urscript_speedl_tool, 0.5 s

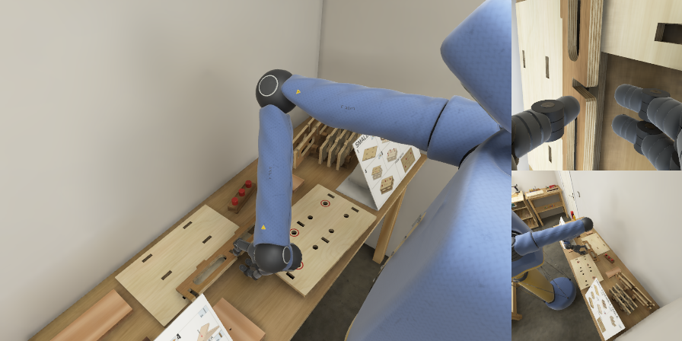R -96 1019 694, -55 69 47, 52 72 -45, 30, tips 0 -27 176, 15 26 178, -15 26 178. Base. Camera 1083, -3 67 74, 100 5 0

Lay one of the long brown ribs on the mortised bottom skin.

speedl(in_tool([-0.004, -0.013, 0.040, 0.09, 0.00, 0.00]), a=5)
rq_move(204)
set_thumb([0.000, 0.000, 0.000])
set_index([0.000, 0.000, 0.000])
set_middle([0.000, 0.000, 0.000])
set_base([0.000, 0.000, 0.002])
